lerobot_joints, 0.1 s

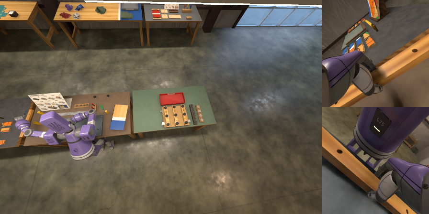R joints 98 -2 -91 116 -77 80 111, 154 108 68, 0 8 -100, -100 -8 -1, 32, tips 16 21 124, 22 68 126, 4 67 126, -12 66 122. L joints 81 81 -51 44 54 -65 57, 358 807 108, 0 0 -100, -2 -100 0, 32, tips 15 -21 124, 21 -68 125, 4 -68 125, -13 -68 121. Torso joints 401. Base. Camera -277 -952 1795, 38 -11 -92, -13 -99 7
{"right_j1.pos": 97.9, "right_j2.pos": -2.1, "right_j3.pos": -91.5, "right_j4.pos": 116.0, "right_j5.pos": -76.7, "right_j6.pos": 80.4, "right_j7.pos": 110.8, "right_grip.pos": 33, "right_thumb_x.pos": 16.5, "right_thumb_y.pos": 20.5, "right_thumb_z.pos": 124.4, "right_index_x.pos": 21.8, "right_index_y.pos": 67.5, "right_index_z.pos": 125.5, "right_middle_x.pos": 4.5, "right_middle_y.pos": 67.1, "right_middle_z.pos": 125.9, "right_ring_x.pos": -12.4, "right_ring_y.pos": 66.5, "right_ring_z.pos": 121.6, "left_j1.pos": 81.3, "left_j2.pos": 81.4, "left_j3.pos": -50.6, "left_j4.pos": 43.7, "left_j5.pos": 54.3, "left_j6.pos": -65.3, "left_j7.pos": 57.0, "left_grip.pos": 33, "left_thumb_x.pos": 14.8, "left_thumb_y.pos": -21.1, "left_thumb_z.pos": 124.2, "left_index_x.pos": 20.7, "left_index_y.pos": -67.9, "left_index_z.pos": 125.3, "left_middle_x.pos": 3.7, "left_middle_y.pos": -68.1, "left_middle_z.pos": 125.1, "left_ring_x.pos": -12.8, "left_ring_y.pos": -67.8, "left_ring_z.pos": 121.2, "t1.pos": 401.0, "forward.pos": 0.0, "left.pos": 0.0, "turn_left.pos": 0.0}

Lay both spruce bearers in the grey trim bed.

{"right_j1.pos": 97.0, "right_j2.pos": 0.3, "right_j3.pos": -91.2, "right_j4.pos": 118.2, "right_j5.pos": -78.2, "right_j6.pos": 78.8, "right_j7.pos": 109.8, "right_grip.pos": 17, "right_thumb_x.pos": 19.2, "right_thumb_y.pos": 58.2, "right_thumb_z.pos": 111.2, "right_index_x.pos": 20.6, "right_index_y.pos": 47.2, "right_index_z.pos": 119.0, "right_middle_x.pos": 4.6, "right_middle_y.pos": 54.3, "right_middle_z.pos": 120.7, "right_ring_x.pos": -12.1, "right_ring_y.pos": 61.7, "right_ring_z.pos": 120.0, "left_j1.pos": 81.2, "left_j2.pos": 81.7, "left_j3.pos": -50.6, "left_j4.pos": 44.3, "left_j5.pos": 54.3, "left_j6.pos": -65.5, "left_j7.pos": 57.3, "left_grip.pos": 18, "left_thumb_x.pos": 16.6, "left_thumb_y.pos": -57.1, "left_thumb_z.pos": 111.2, "left_index_x.pos": 20.8, "left_index_y.pos": -47.8, "left_index_z.pos": 119.0, "left_middle_x.pos": 4.3, "left_middle_y.pos": -60.0, "left_middle_z.pos": 122.8, "left_ring_x.pos": -11.7, "left_ring_y.pos": -61.1, "left_ring_z.pos": 119.2, "t1.pos": 401.1, "forward.pos": 0.0, "left.pos": 0.0, "turn_left.pos": 0.0}
